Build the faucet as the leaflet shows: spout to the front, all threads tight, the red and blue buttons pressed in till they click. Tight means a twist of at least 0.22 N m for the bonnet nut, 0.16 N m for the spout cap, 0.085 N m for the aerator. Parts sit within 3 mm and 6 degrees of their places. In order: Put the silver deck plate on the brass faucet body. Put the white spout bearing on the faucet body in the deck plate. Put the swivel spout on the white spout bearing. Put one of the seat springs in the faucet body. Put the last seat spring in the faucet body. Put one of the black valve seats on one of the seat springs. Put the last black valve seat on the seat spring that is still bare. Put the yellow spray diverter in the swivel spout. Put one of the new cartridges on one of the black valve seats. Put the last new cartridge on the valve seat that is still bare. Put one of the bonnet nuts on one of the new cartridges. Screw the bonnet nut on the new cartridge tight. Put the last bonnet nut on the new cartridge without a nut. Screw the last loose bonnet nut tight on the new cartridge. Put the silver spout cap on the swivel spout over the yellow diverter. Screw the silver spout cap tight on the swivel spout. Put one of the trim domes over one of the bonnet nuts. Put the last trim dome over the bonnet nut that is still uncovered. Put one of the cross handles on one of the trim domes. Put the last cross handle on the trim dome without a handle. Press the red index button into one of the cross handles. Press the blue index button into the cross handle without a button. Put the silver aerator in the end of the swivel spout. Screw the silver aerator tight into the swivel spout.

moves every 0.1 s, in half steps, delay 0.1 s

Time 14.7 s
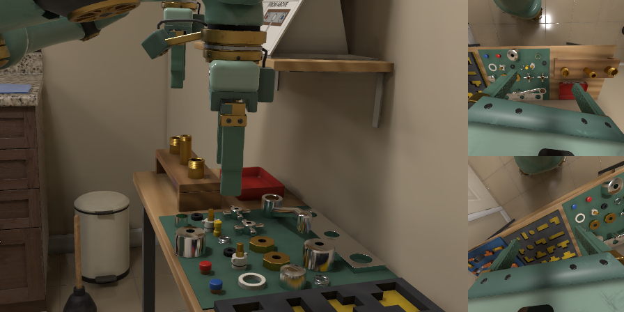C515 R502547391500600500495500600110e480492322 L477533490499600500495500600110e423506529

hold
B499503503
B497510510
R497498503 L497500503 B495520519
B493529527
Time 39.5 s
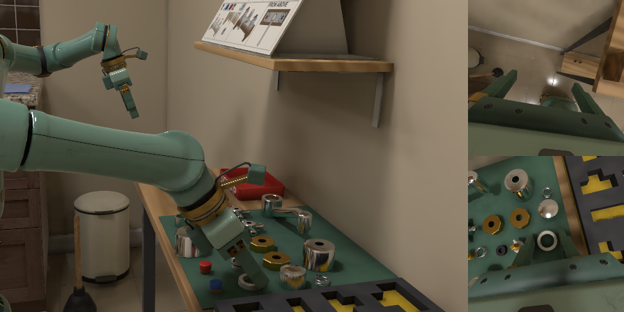C515 R513597427555582517530500404048e419532390 L434572617533594509528499404110e358541652

hold
hold
hold
R500500500500502500460
R500500500500502500460
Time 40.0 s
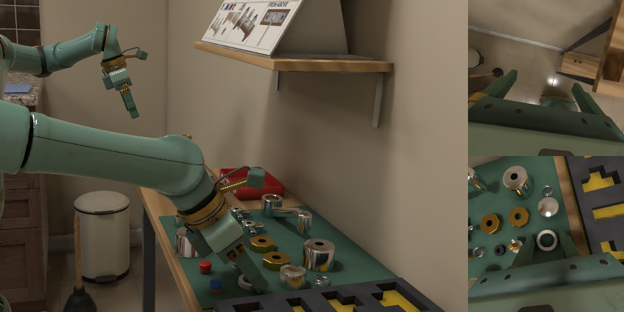C515 R513597427555582517530500404048e420532390 L434572618533594509528499404110e358541652

R500500500500500500460
R500498500499498498490
R498498501499500498490
R498498499500500500490
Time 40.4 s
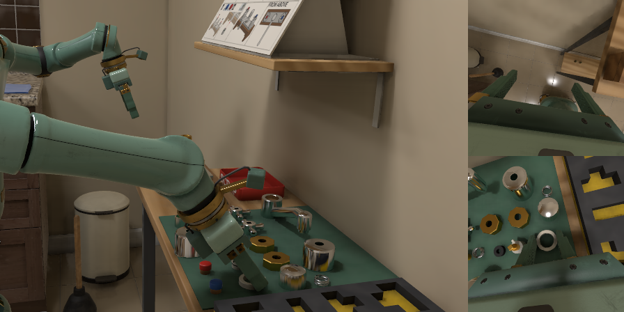C515 R513597427555582517529500404039e420532390 L434572618532594509528499404110e358541652

hold
hold
R500500500
hold
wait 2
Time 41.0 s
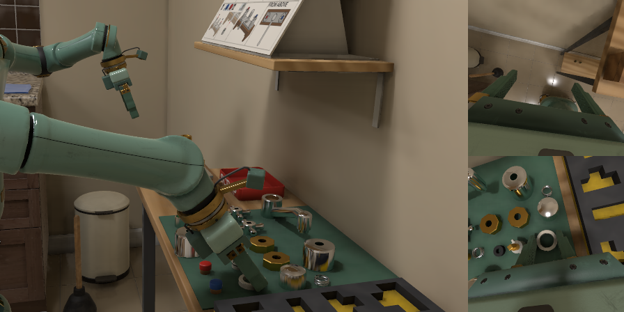C515 R513598427555582517529500404039e420532390 L434572618533594509528499404110e358541652

R498482501
R499464502
R502452506
R506446515
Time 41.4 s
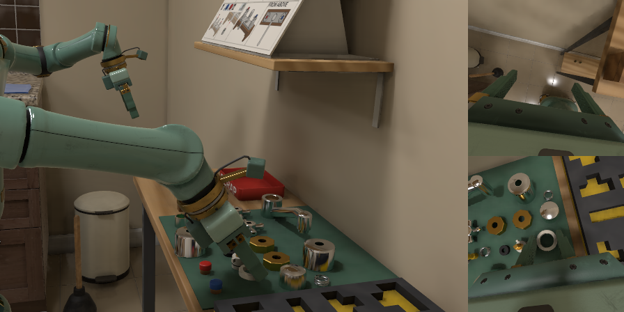C515 R513592427555582517529500404039e419532389 L434572617533594509528499404110e358541652

R505446538
R500450563
R489454582
R476460595
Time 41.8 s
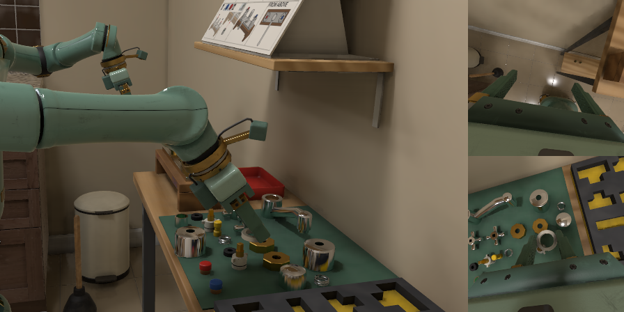C515 R514581438555582517529500404039e421531391 L434572618532594509528499404110e358541652

R466466597
R462470597
R460472597
R456474598e545492533
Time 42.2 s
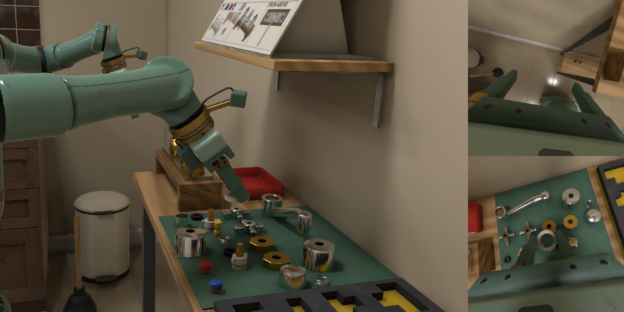C515 R506574459555582517529500404039e428531395 L434572617532594509528499404110e358541652

R453478597
R453480595
R450480594
R448480594
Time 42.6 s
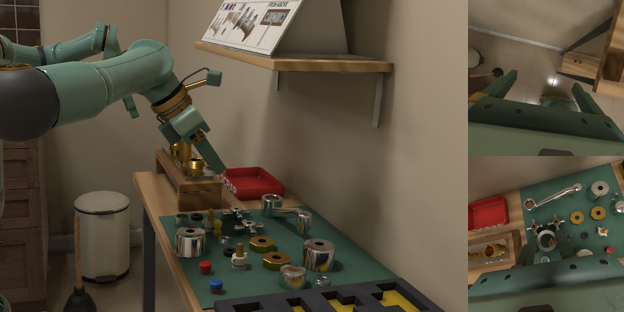C515 R496569481555581517529500404039e438530403 L434572618532594509528499404110e358541652

R449482596
R451486596
R451486596e553478589
R451488596501500502500e548474599
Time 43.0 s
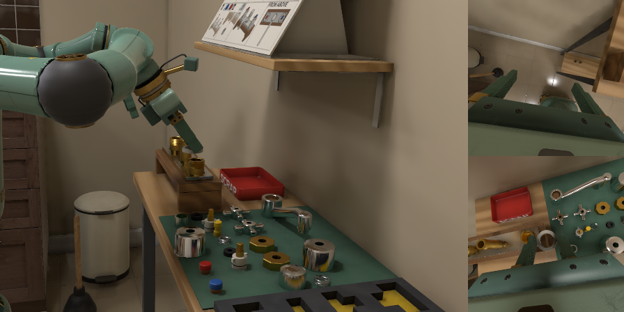C515 R485565502555582517529500404039e451528419 L434572618532594509528499404110e358541652

R451492598e540468603
R454496599e529450608
R460498591e519452601
R467500578e509460587
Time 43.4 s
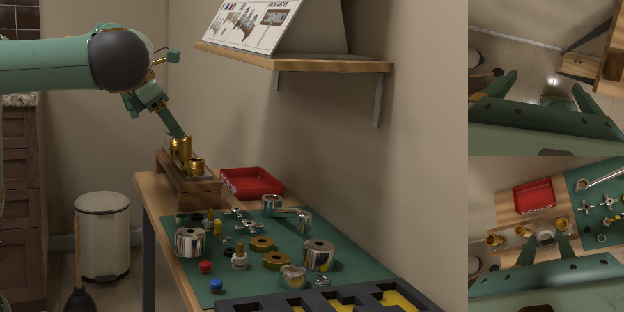C515 R476564521555582516529500404039e460519442 L434572618532594509528499404110e358541652

R479504556e503478566
R488504537
R493502519
R498500507500500500500
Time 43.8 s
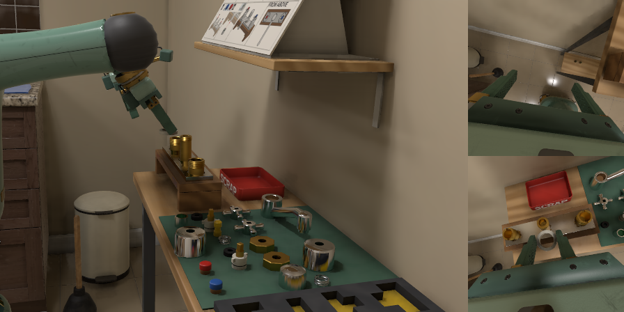C515 R470565535555582517529500404039e461514457 L434572618532594509528499404110e358541652

hold
hold
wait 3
R507500502
R518500505
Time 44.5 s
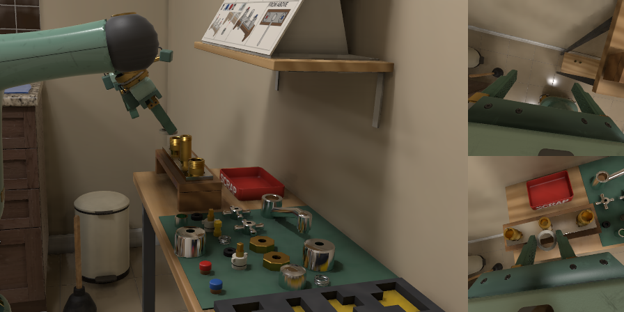C515 R470565536555582516529500404039e461514458 L434572618533594509528499404110e358541652

R531500508
R541500511500498500500
R534502509
R521502506
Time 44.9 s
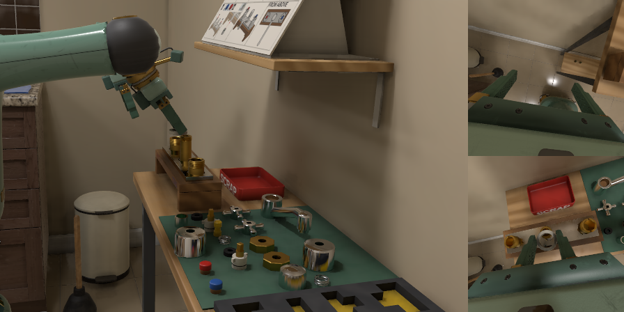C515 R477565538555582516529500404039e461515458 L434572618533594509528499404110e358541652

R509500504
R502502501
R499504498
R498504499
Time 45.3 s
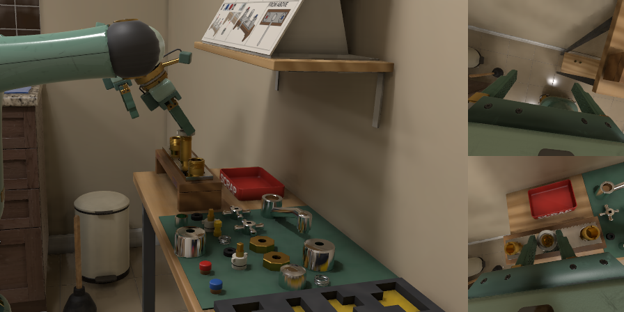C515 R480566539555582517530500404039e461516458 L434572618533594509528499404110e358541652

R498504501
R498504501
hold
R499500498
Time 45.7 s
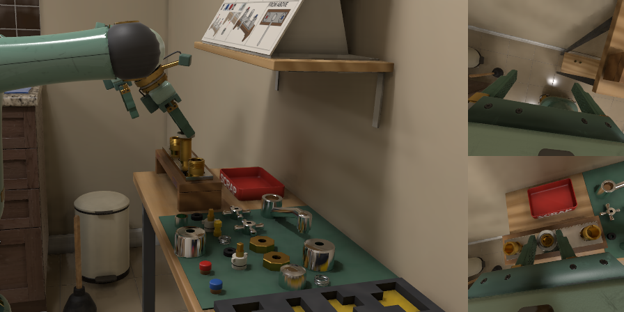C515 R480567539555582517530500404039e461517458 L434572618533594509528499404110e358541652

hold
hold
R500512500
R500528500e501506502
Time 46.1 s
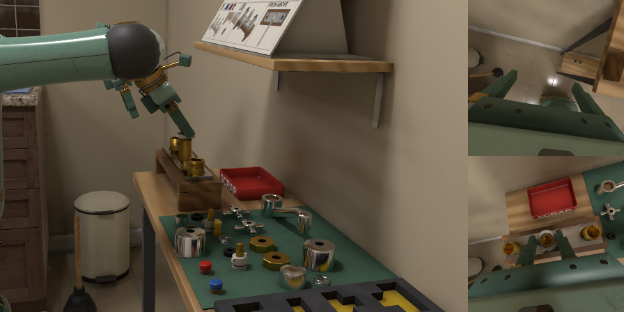C515 R480568538555582517530500404039e461517458 L434572618533594509528499404110e358541652

R498538501e501500502
R498538499
R498532499
R500524500
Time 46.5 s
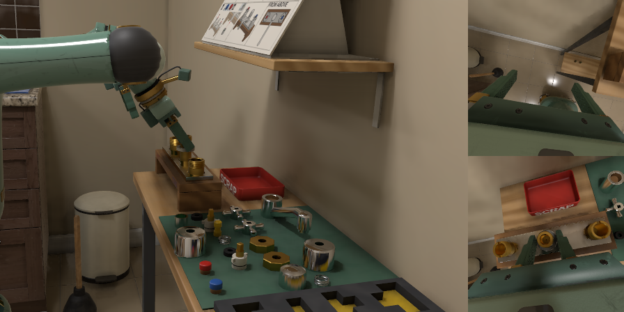C515 R480576538555582517530500404039e462519459 L434572618532594509528499404110e358541652

R500516500
R500510500
R499506498
R498506499500500500514e499494504
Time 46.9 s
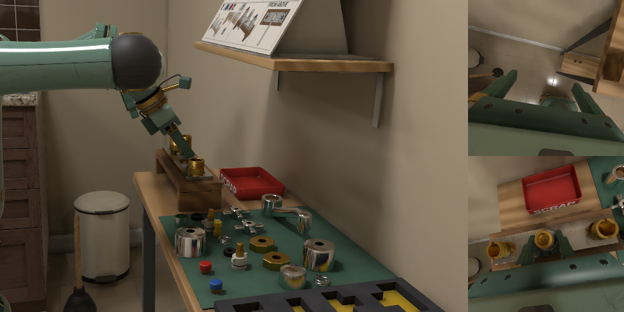C515 R480579539555582517530500404039e462521459 L434572618533594509528499404110e358541652

R498504499500500500510e499494504
Re500496500
hold
R500496500
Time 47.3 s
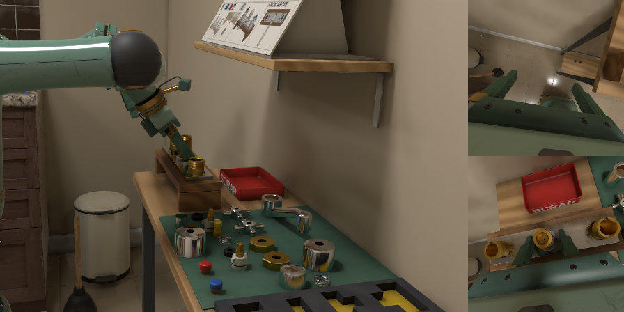C515 R480580538555582517530500404049e462521460 L434572618532594509528499404110e358541652

R500482500
R498464501
R498446499499494498500
R498434499497488497500
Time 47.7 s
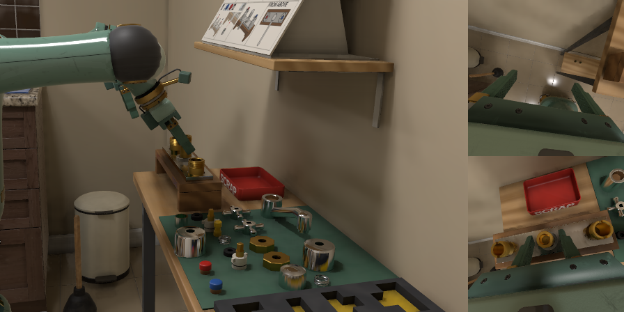C515 R480576538555582517530500404049e462518459 L434572618532594509528499404110e358541652

R498432492494482495500
R497442484494474493500
R508466464493468492500
R521490444493462490500
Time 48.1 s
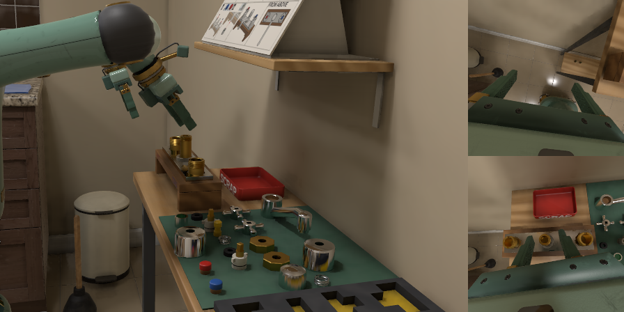C515 R480562536555580523546495411049e460510454 L434572618533594509528499404110e358541652

R535508427490452488500
R542518423487444485500
R547524424487440483500
R548526428485438486481
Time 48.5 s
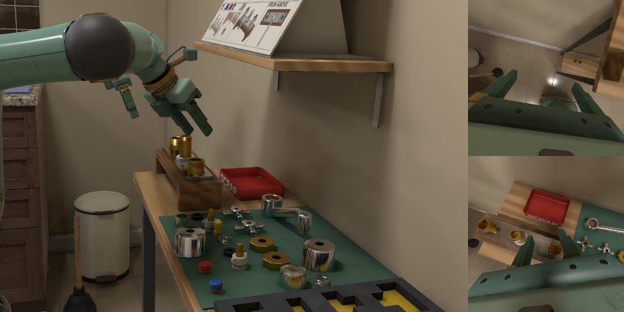C515 R488564520551577537575482436049e456515431 L434572617533594509528499404110e358541652

R551526433485436486500e460522426
R552530435487434483500e465516446
R554530436487436483500
R557532438487438483500
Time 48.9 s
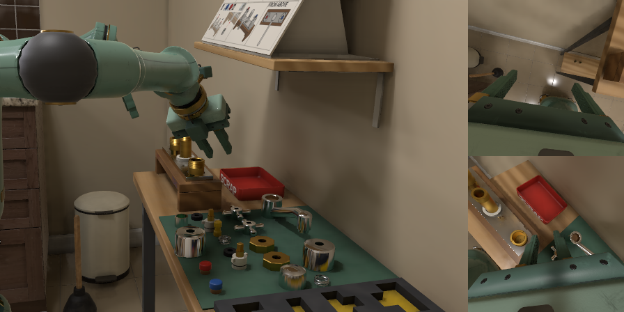C515 R498570507540577550592469475030e447520414 L434572618533594509528499404110e358541652

R562536442489440482500
R565540446489442484500
R565542452490448486500
R562544463490456488500
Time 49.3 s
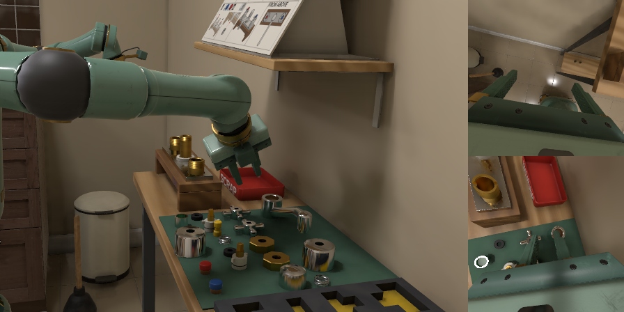C515 R514580492523578558587457525030e447525413 L434572617533594509528499404110e358541652

R551536475493470492500
R535526484496482493500
R518514491496490495500
R507506496
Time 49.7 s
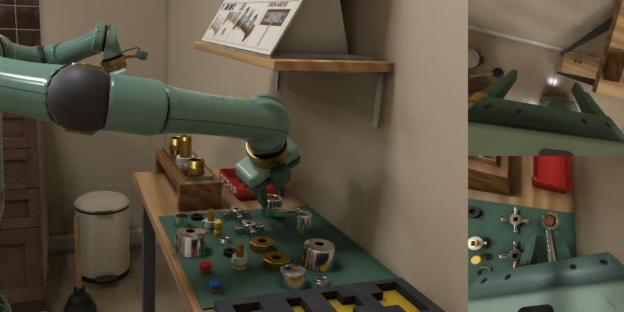C515 R524587487515580559577454544030e452530421 L434572618532594509528499404110e358541652

hold
hold
hold
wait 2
R505506496500498500500
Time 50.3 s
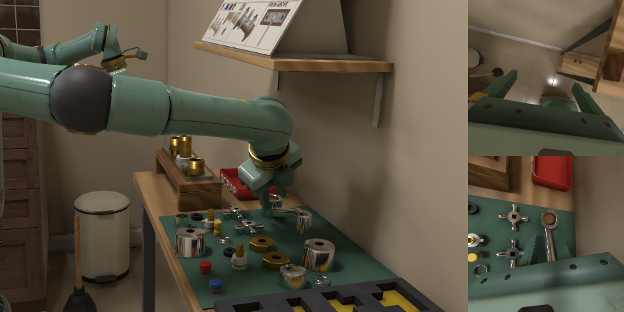C515 R524587487515580558577454544030e453531423 L434572618533594509528499404110e358541652

R513514494
R517522495502498499500
R517524495
R515522496
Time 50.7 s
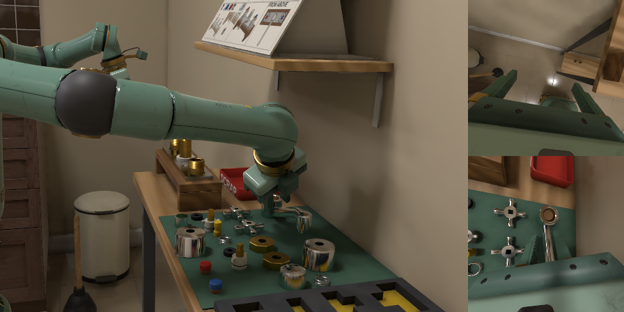C515 R527591486514580559576454545030e454533425 L434572618532594509528499404110e358541652

R512516497
R508508500
R504504499
hold
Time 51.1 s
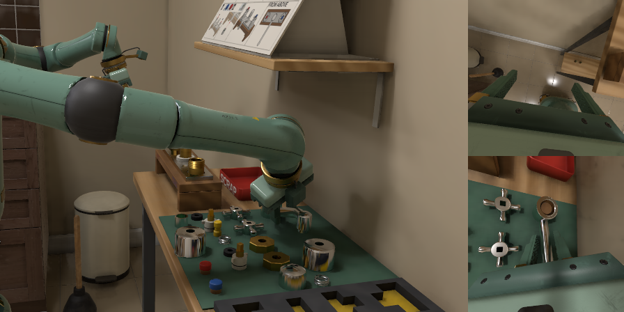C515 R530594485514580559576453545030e456535429 L434572618532594509528499404110e358541652

hold
R498498501500500500470
hold
hold
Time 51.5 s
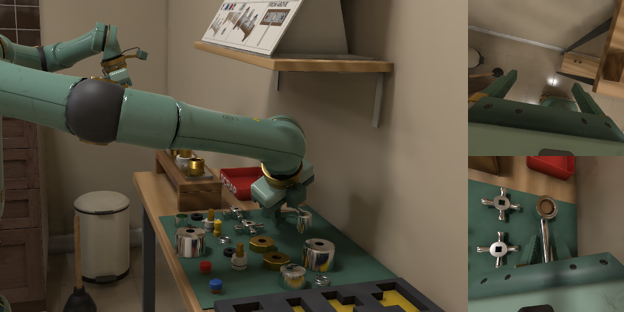C515 R530595485514580559576453545022e456536429 L434572618533594509528499404110e358541652

hold
hold
hold
R499486498
R499474498
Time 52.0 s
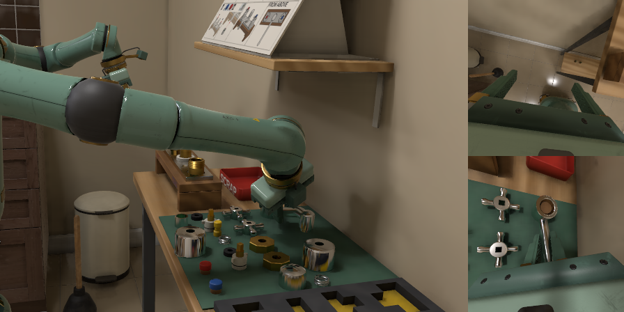C515 R530594485514580559576453545018e456536429 L434572618532594509528499404110e358541652

R498464499
R496460499
R494458500500500500500
R490462501500504500500
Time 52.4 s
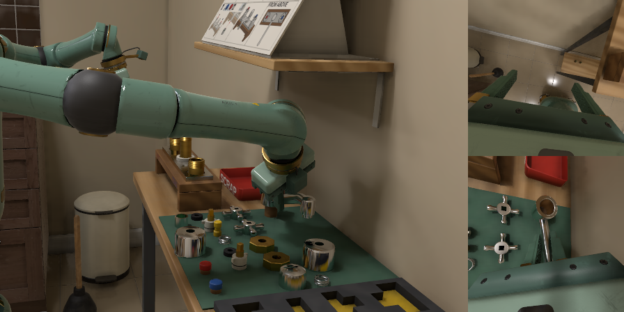C515 R530587485514580559576453545018e455532428 L434572618532594509528499404110e358541652

R474476505500508500500
R457488510498514501500
R440492517498526501500
R428488525498536501500
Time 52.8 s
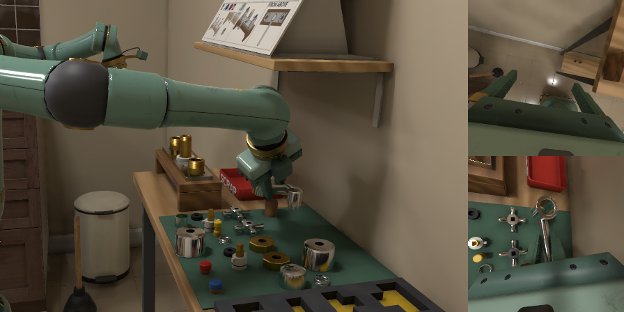C515 R523583487520580556580454538018e452529421 L434572618532594509528499404110e358541652

R424478533500542500500e469464459
R428468538501544502500
R436460539499548502500
R445456539499550502500
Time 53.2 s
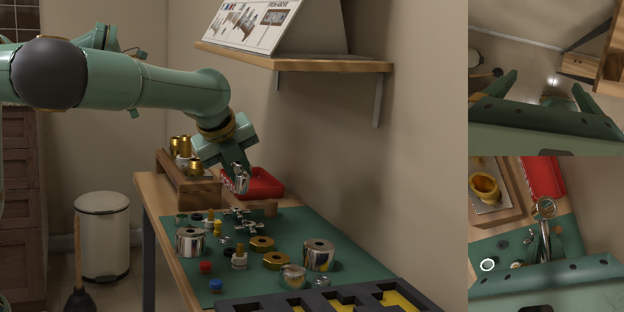C515 R507578494537581546588454510018e446522412 L434572618532594509528499404110e358541652

R450452537499550502500
R456452536499550502500
R459452537498550501500
R457452540498552501500
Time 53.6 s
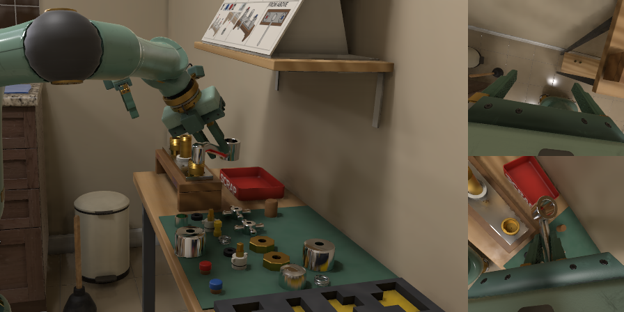C515 R497568503551581529586454477018e448514417 L434572617532594509528499404110e358541652

R452452541498552501500
R448458542498550501500
R438470545497550503500
R432482547497548503500
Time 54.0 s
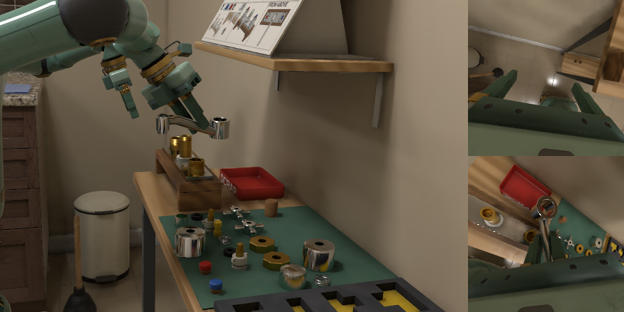C515 R486558512558581507571454447018e453502434 L434572618532594509528499404110e358541652

R431502543498542501500
R435518536498534501500
R450520523499524502500
R467514514501514502500
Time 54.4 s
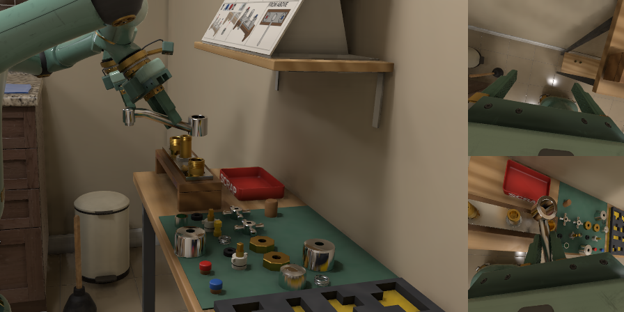C515 R474559520558581490554453430018e455496457 L434572618532594509528499404110e358541652

R483508505501506502500
R492504502
hold
hold
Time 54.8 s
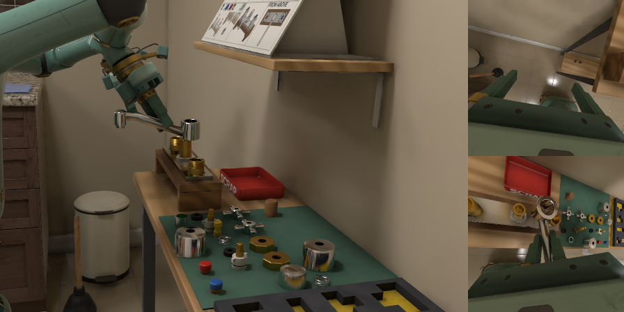C515 R469561522556582486550454427018e455496462 L434572618532594509528499404110e358541652

R498498499
hold
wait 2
R495496510498502499500
R492496521496502499500
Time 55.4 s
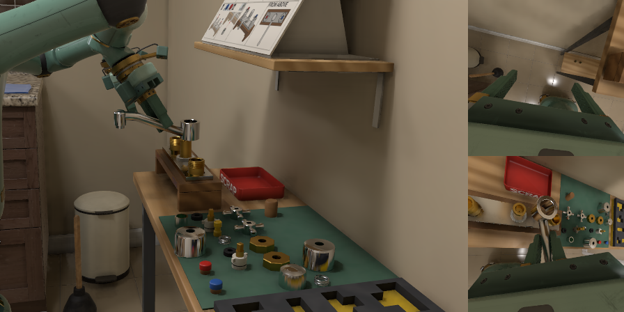C515 R469561522556582487550454427018e455496462 L434572618532594509528499404110e358541652

R488494537492500500500
R486494544492500500500
R488494537494500500500
R491496526494500500500
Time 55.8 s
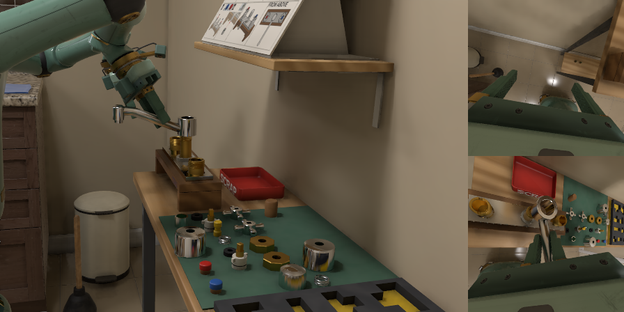C515 R467561530556581481549450429018e454495472 L434572618532594509528499404110e358541652

R495498512
R497500503
R498500501
hold
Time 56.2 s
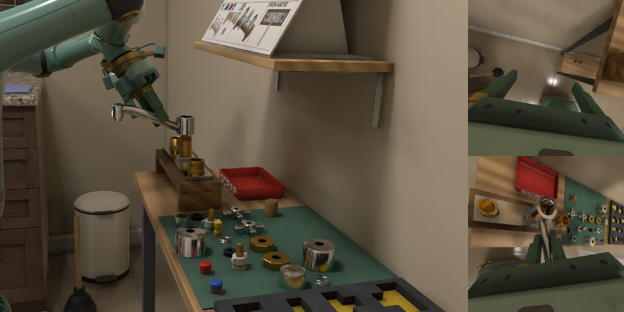C515 R466561532556580479549448430018e452495477 L434572618532594509528499404110e358541652

hold
hold
R498502499
R498504499
R498504501
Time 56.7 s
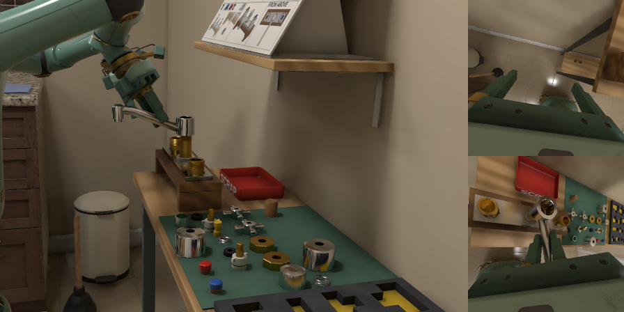C515 R466561532556580479549448430018e452495477 L434572618532594509528499404110e358541652

R500504500
R499504498
R498504499
R498506501
